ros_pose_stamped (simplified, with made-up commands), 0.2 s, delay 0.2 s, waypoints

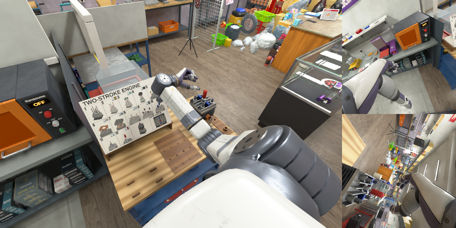R 483 -596 360, -59 -72 -36, 77 -64 3, 60, tips 15 9 124, 24 84 125, 7 84 126, -10 40 66, -21 39 59. L 395 467 514, 0 -17 -98, -100 -1 0, 96, tips 15 12 123, 21 -106 124, 4 -106 125, -13 -107 122, -28 -104 102. Base. Head -44 47. Camera 107 -55 824, 49 -48 -73, -70 -72 0
right_pose: {position: {x: 0.4832, y: -0.5962, z: 0.3600}, orientation: {x: 0.750, y: 0.342, z: -0.508, w: 0.251}}
right_gripper: {position: 0.0597}
right_thumb: {thumb_x: 0.0150, thumb_y: 0.0093, thumb_z: 0.1244}
right_index: {index_x: 0.0237, index_y: 0.0841, index_z: 0.1252}
right_middle: {middle_x: 0.0066, middle_y: 0.0841, middle_z: 0.1256}
right_ring: {ring_x: -0.0097, ring_y: 0.0402, ring_z: 0.0658}
right_little: {little_x: -0.0211, little_y: 0.0391, little_z: 0.0592}
left_pose: {position: {x: 0.3951, y: 0.4665, z: 0.5142}, orientation: {x: 0.706, y: -0.702, z: 0.062, w: 0.061}}
left_gripper: {position: 0.0960}
left_thumb: {thumb_x: 0.0150, thumb_y: 0.0120, thumb_z: 0.1231}
left_index: {index_x: 0.0211, index_y: -0.1056, index_z: 0.1242}
left_middle: {middle_x: 0.0040, middle_y: -0.1062, middle_z: 0.1253}
left_ring: {ring_x: -0.0126, ring_y: -0.1069, ring_z: 0.1215}
left_little: {little_x: -0.0282, little_y: -0.1044, little_z: 0.1022}
base: {forward: 0.0000, left: 0.0000, turn_left: 0.000}
head: {pan: -0.770, tilt: 0.819}

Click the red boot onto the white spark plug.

right_pose: {position: {x: 0.5082, y: -0.5647, z: 0.4120}, orientation: {x: 0.749, y: 0.342, z: -0.509, w: 0.250}}
right_gripper: {position: 0.0599}
right_thumb: {thumb_x: 0.0150, thumb_y: 0.0092, thumb_z: 0.1244}
right_index: {index_x: 0.0236, index_y: 0.0843, index_z: 0.1252}
right_middle: {middle_x: 0.0065, middle_y: 0.0838, middle_z: 0.1254}
right_ring: {ring_x: -0.0097, ring_y: 0.0401, ring_z: 0.0658}
right_little: {little_x: -0.0207, little_y: 0.0389, little_z: 0.0586}
left_pose: {position: {x: 0.3956, y: 0.4671, z: 0.5151}, orientation: {x: 0.706, y: -0.703, z: 0.061, w: 0.060}}
head: {pan: -0.762, tilt: 0.820}
